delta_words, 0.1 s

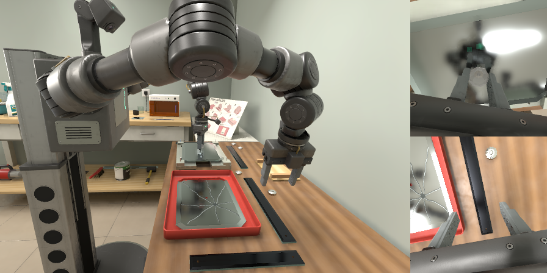R 211 246 481, -3 97 26, 99 0 10, 72. L -12 307 962, 0 100 0, -27 0 -96, 30. Base. Camera 366, 1 26 97, 100 -4 0

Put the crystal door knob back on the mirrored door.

R right 0 L right 2 down 1 cw 31 close 30 B500500500
